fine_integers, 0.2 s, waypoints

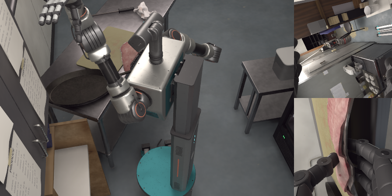R 398 -536 871, 89 -5 -46, -46 2 -89, 7, tips 0 -14 144, 23 9 146, 0 11 148, -23 8 147. L 177 408 1787, -26 83 -50, -15 -55 -82, 126, tips 0 76 145, 23 -74 147, 0 -74 147, -23 -74 147. Base. Camera -362 1022 2362, 27 -59 -76, -93 -37 -5
39789,-53638,87076,-15163,15980,-9764,726,0,-1360,14440,2303,904,14606,0,1136,14756,-2303,789,14666,17729,40799,178700,-21148,43,3737,12610,0,7574,14486,2303,-7406,14654,0,-7406,14654,-2303,-7406,14654,0,0,0

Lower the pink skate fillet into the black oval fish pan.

41464,-53707,91990,-15103,15940,-9793,0,0,159,13723,2303,174,14332,0,34,14332,-2303,-78,14290,17759,40842,178688,-21150,47,3740,12610,0,7575,14486,2303,-7406,14654,0,-7406,14654,-2303,-7406,14654,-29,36,2
